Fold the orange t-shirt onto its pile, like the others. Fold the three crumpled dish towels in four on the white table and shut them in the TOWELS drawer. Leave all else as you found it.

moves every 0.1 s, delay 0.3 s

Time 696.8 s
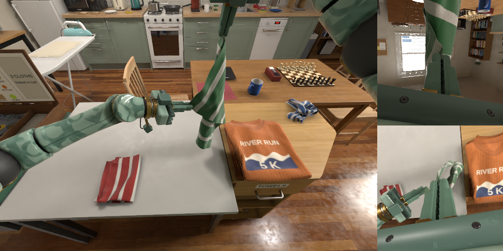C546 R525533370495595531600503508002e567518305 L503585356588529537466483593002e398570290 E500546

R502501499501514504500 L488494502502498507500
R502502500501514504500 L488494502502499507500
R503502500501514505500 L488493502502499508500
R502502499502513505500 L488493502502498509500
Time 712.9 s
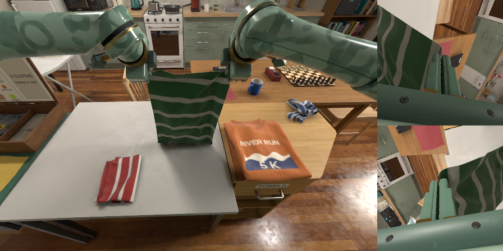C546 R533560367501572570499570428002e597535299 L469562368501571570501430571002e403517297 E500546

R500515470493500500500 L500515470493500500500
R500515472493500500500 L500515472492500500500
R500515473492500500500 L501515473492500500500
R500515474492500500500 L501515474492500500500e498501499
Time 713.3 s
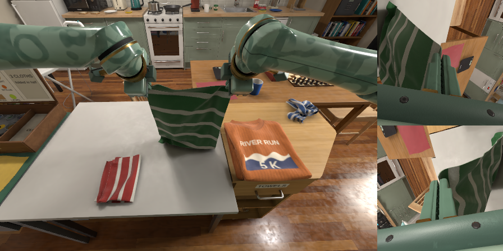C546 R533567357501577564499564423002e599536298 L469569357501577564501436577002e401518297 E500546

R500514474492500500500 L500515474492500500500e499500499
R500514473492500500500 L500515473492500500500
R500514473492501500500 L500515473492500500500
R500515474492500500500 L500514474492500500500
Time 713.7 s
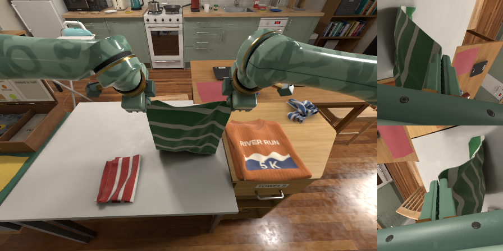C546 R533574345500583556499556417002e602536296 L469576346501583555501445583002e399520296 E500546

R500514474492500500500 L500514475492500500500
R500514474492500500500 L501514474492500500500
R500514474492500500500 L501515474492500500500
R500515474491500500500 L500516474491500500500
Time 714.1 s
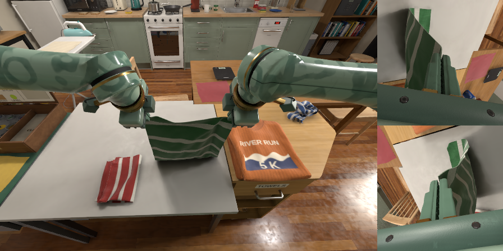C546 R533580334501589546499546411002e603536296 L469582335501589546501454589002e398522296 E500546

R499515474490500500500 L500516474491500500500
R499516474490500500500 L500515474491500500500
R500515474491500500500e500508500 L500515474491500500500e500506501
R500515474491500500500 L500516474490500500500e499505501
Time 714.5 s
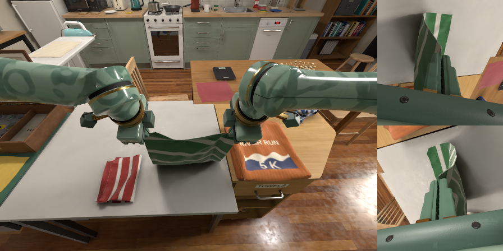C546 R533587324500593536499536407002e604537295 L469589324500594535501465594002e397525296 E500546

R500516474491500500500 L501516474490500500500e500509502
R500516475491500500500 L500516475491500500500e501511502
R500516474490500500500 L500516474491500500500
R500515475491500500500 L500516474491500500500
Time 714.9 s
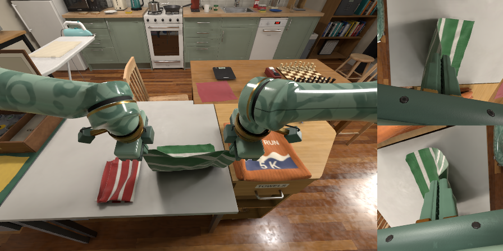C546 R533593313500597523499523403002e604539295 L469595314500597523501477597002e397527297 E500546

R499516475492500500500 L500516475491500500500
R499516475491500500500 L500516475491500500500
R500516476491500500500 L500516476492500500500
R500512481493500500500 L500513481494500500500
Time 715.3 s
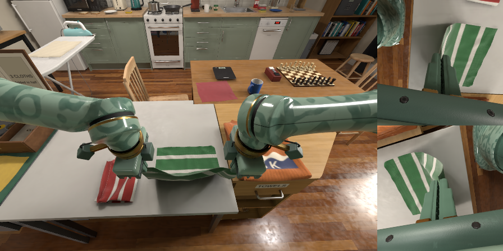C546 R533599302500599510499510401002e604542295 L469601303500599510501490599002e397532297 E500546

R500509486495500500500 L500509486495500500500
R500504492 L500504492
hold
hold
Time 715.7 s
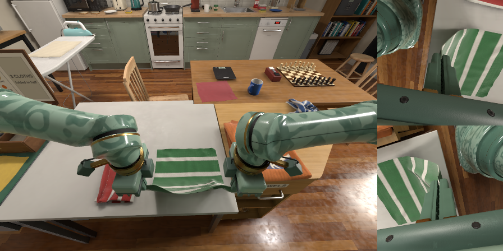C546 R532606293500600499498499400002e604546295 L468608293500600499501501600002e397538298 E500546

hold
R500500500
L500500500
hold
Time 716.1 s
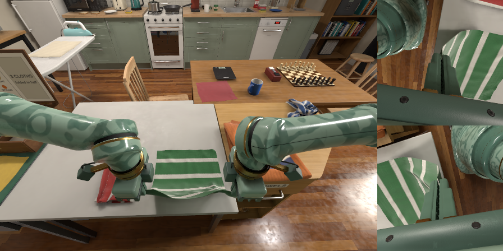C546 R532607291500600497499497400002e604547295 L468609291500600497501503600002e397539298 E500546

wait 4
R500500501 L500499500
R500500505499500500500 L500500505499500500500
R499501510498500500500 L499501510498500500500
R499502517497500500500 L498502516497500500500
R498503522496500500500 L498502520496500499500
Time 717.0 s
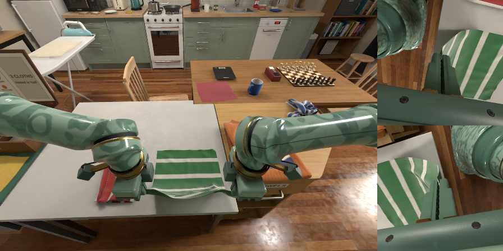C546 R532607291500600497499497400002e604547295 L468609292500600497501503600002e397539298 E500546

R498504523496500501500 L498502522495500499500
R498504523496500501500 L497503522496500500500
R498503523496500500500 L497503522496500500500
R498503523496500500500 L498502521496500500500
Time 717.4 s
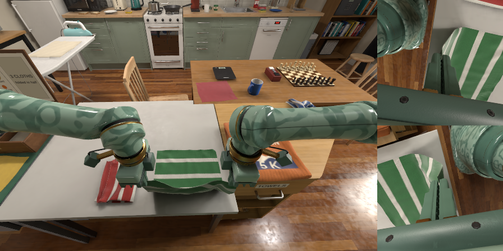C546 R532608299500600492499492400002e603548295 L468610299500600492501508600002e397539298 E500546

R498503518497500500500 L498501517497500500500
R499502512498500500500 L499501512498500500500
R500500506
L500500501
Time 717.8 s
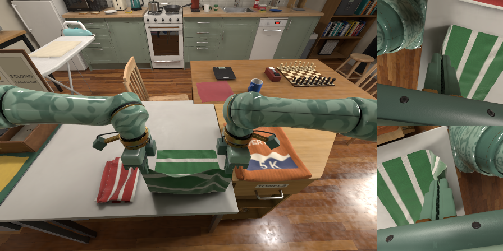C546 R531610309500599485499485401002e601549297 L467611308500599485501515599002e398540298 E500546

hold
hold
hold
hold
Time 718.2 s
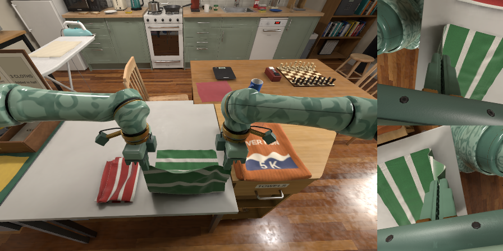C546 R531611311500599484499484401002e599550297 L467612311500599484502516599002e399540299 E500546

hold
R500501499
R500505500e500504501 L500505500e500506501
R500513500e500508504 L500513500e499519503
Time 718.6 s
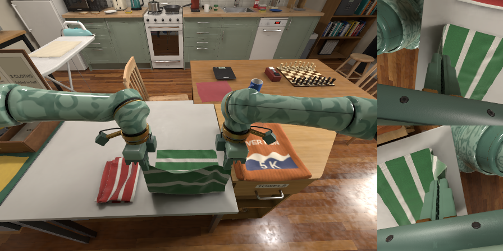C546 R531611311500599485499485401002e599550297 L467612310500599484502516599002e399540299 E500546

R500521500499500500500e501513506 L500521500499500501500e498531504
R500526500e501517507 L499526500e498537504
R500526500e501518507 L500527500e497535504
R500524499e501519507 L500525499e497533504
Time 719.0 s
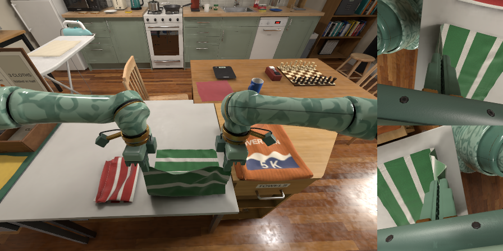C546 R531611310500599485499485401002e599548297 L467612310500599484502516599002e399540298 E500546

R500522499e501518507 L500522499e497531504
R500521500e501518507 L500521499e497530504
R500520500e501517507 L500520499e498529505
R500519499e501516507 L500520499e497530505
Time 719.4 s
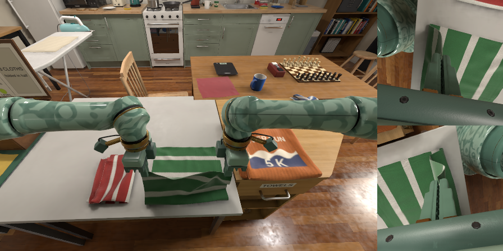C546 R531613306500599484499484401002e599546296 L467614306500599484501516599002e398545296 E500546

R500515499e501513508 L500516499e497529505
R500509499e501506506 L500509499e498522503
R500502499 Le499511501
hold
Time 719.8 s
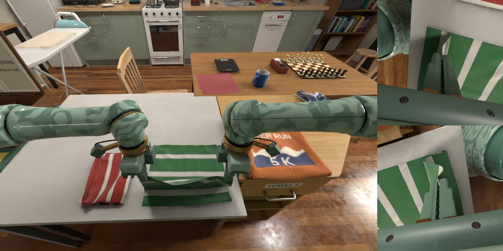C546 R531612302500599484499484401002e600544295 L467613302500599484501516599002e396548294 E500546

hold
R500501500500500500500 L500500500
hold
hold
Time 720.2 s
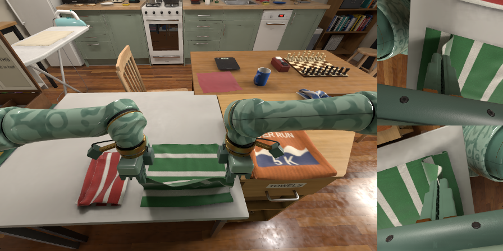C546 R531610301500599484499484401002e600542295 L467611300500599484501516599002e396551294 E500546

hold
hold
hold
R499500505499500500500 L500500504
R499500510498500500500 L500500510498500500500
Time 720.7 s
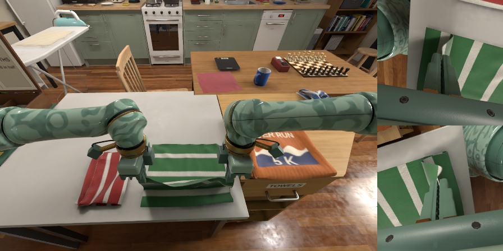C546 R531610301500599484499484401002e600543295 L467611300500599484501516599002e396551294 E500546

R499500516497500500500 L499500517496500500500
R499501520496500500500 L499500520496500500500
R499501522495500500500 L499500521496500500500
R499502522495500500500 L498500521495500500500
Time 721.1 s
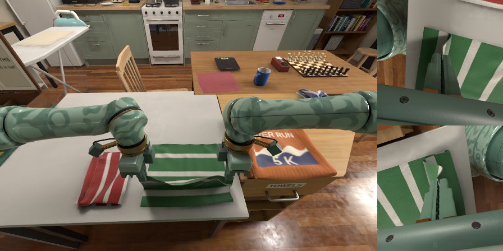C546 R531610303500598483499483402002e599543296 L467611302500599483501517599002e397551294 E500546

R499502522496500500500 L498501521495500500500
R499503521496500500500 L499501520496500500500
R499503520496500500500 L499501519496500500500
R499504520496500500500 L499502518497500500500
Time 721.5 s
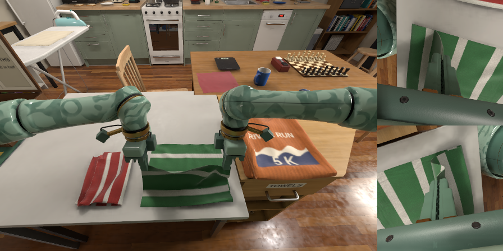C546 R530611312500597476499476403002e595544298 L466611311500597476501524597002e400550296 E500546

R499506519497500500500 L498505518497500500500
R499508519497500500500 L498507518497500500500
R499510519497500500500 L499510517497500500500
R499511519497500501500 L499512517497500500500
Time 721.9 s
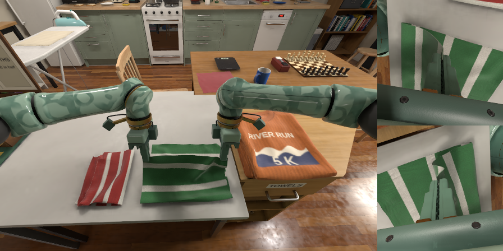C546 R530612321500595470499470405002e590545300 L466612320500595470502530595002e404549299 E500546

R499513518497500500500 L499512516497500500500
R499513518497500500500 L498512516497500500500
R499513518497500500500 L498513516497500500500
R499512518498500500500 L499513516497500500500
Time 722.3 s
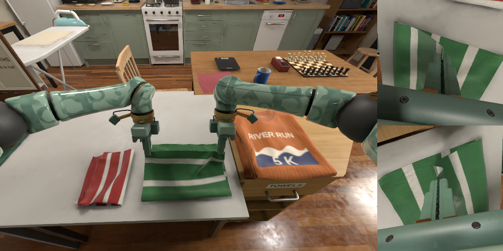C546 R530617329500594465499465406002e583549302 L466617327500594465502535594002e410550301 E500546

R499512517498500500500 L499512515498500501500
R499513516498500500500 L499512515499500501500
R499511513 L499510512499500500500
R499507508499500500500 L499507508499500500500
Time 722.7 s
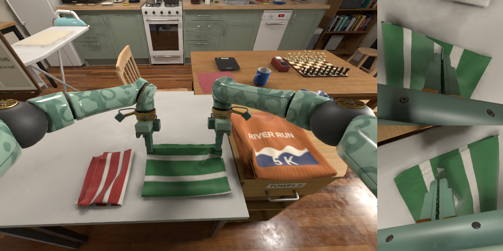C546 R529622337499592461499461408002e573553304 L465622334500592460502540592002e418553303 E500546

R500503504
L500500500
hold
hold
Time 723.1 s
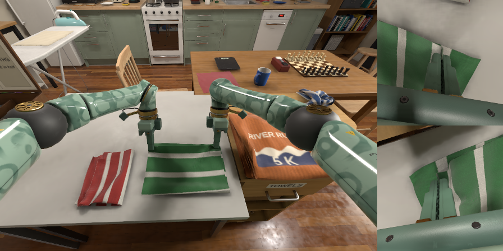C546 R529627343499591458499458409002e562557304 L465627339500591458502542591002e426555305 E500546

hold
R500500501501500500500 L500500501
R501501502 L500501504
R501502503502500500500 L500503506501500500500
R501503504502500499500 L501503507502500500500
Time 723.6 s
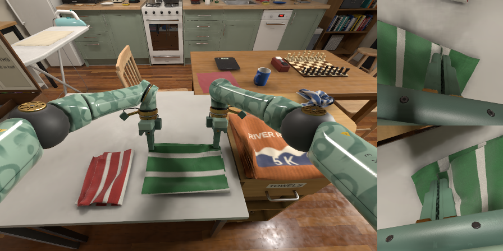C546 R529627343499591458499458409002e561558304 L465627340500591458501542591002e426555305 E500546

R501503504502500499500 L500503507502500500500
R501503504502500500500 L500503508502500500500
R501503505503500500500 L500504508
R501503505503500500500 L500503508502500500500
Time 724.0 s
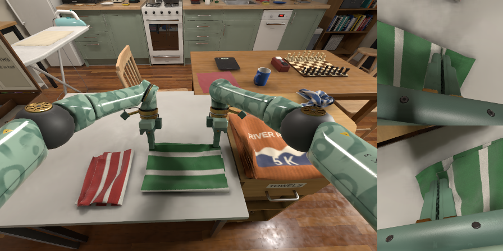C546 R529628345500592460499460408002e560558304 L465628342500591459501541591002e429556305 E500546

R501503503502500500500 L500502506
R500501502 L500501504
R500500501
L500500500
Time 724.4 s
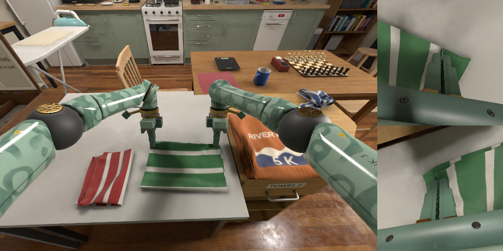C546 R530630347500593463499463407002e559558304 L465630345500592461501539592002e433557305 E500546

hold
hold
hold
R500499499501500500514 L500499499500500501514
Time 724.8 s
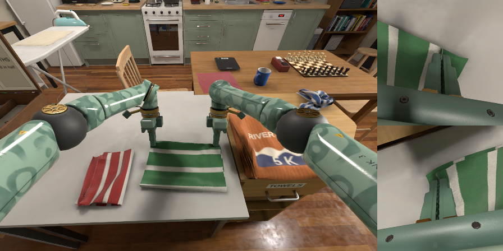C546 R530630348500593464499464407002e558559304 L465630347500593462501538593002e435557305 E500546

hold
R501499499500500500500 L500499499500500500500
hold
R500500500
R500500501502500500500 L500499501502500500500
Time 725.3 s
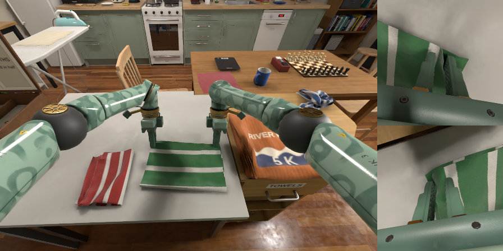C546 R530630347500594465499465406016e560559304 L465630347499593462501538593016e435557305 E500546

R500499502504500500500 L501499503504500500500
R500498504506500500500 L500499506506500500500
R500498506507500500500 L499499507508500500500
R500498507508500500500 L499498508508500500500
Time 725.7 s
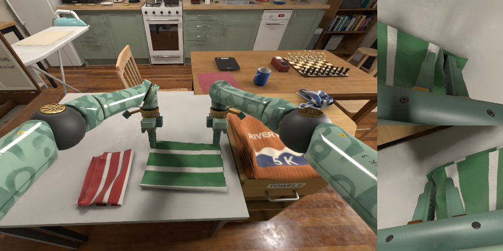C546 R530630348500594466499466406016e560559304 L465630347500593464501536593016e434557305 E500546

R499498507508500500500 L500497508508500500500
R500497508507500500500 L501496510508500500500
R500496510507500500503 L500496511509500500503
R500495510507501500500 L500495510508500500500
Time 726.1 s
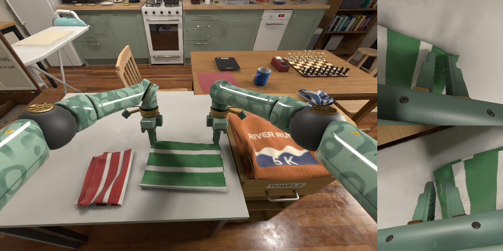C546 R530630351500597476499476403016e565557304 L465630350500596474501526596016e430556305 E500546

R500494508507500501503 L500494509508500500500
R500492505507500500500 L500492506507500500500
R500490501506500500500e512489501 L500491502506500500503
R500488499505500500500 L500488500505500500500
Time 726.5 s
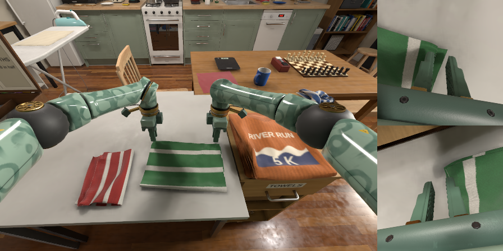C546 R530628355500599486498486401020e568556304 L466628355500599485501515599019e426555305 E500546

R501485499504500500504 L500485500505500500500
R500482500504500500500 L501482500504500500500
R500481500504500500500 L500481500504500500503
R500484499503500500500 L500484500503500500500
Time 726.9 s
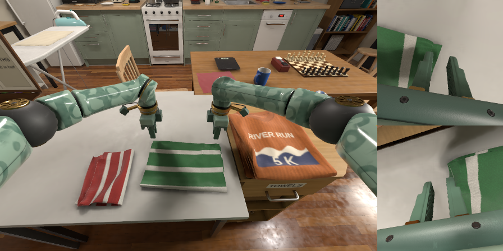C546 R530624355500600494499494400024e573552304 L465624356500600494501506600022e421553304 E500546

R500488499502500500500 L500488499502500500500
R500493500 L500494499501500500500
L500497500
hold
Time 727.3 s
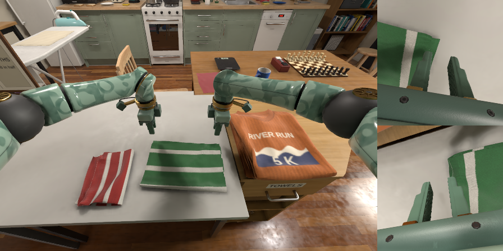C546 R530617355500600500499500400024e577547304 L465617356500600499501501600025e417549304 E500546

hold
R500498491501504500500 L502498499500503500500
R500496483501509500503 L503495499500506500500
R501493475500514500500 L506493499501508500500
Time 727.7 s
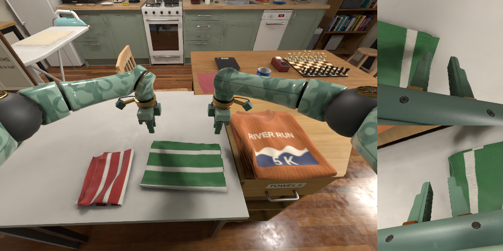C546 R530616356500600500499500400024e578546304 L465616356500600500501500600025e417548304 E500546

R500492470499517500500 L508492498501510500503
R500491469499518500500 L509492498500512500500
R500492469499518500500 L510491498500512501500
R500492470499518500500 L512491498501511501500
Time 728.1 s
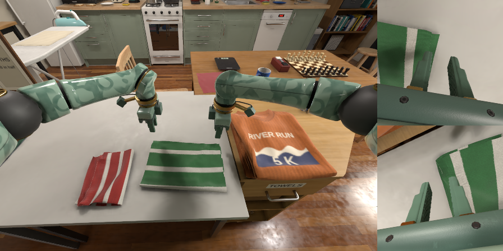C546 R530614348500600501484501401027e583544303 L467614356500600501510499599025e417547304 E500546

R500492470499518500500 L513492498501511500500
R500492472500519500500 L513493498501512500500
R500493475500519500503e508484496 L514493498500512500500
R500494477499518501500 L515493497500512500500
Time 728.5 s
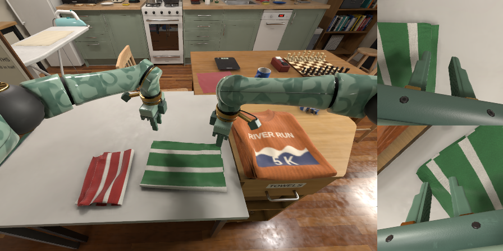C546 R530611335500600501459501409027e589539300 L472611356499600502527499596028e419544305 E500546

R500494478499518501500 L515493497501512500500
R500494480499518500500 L516494497501511500500
R500494482499518500500 L516494497501511500503
R500496485499517500500 L517495497501513500500
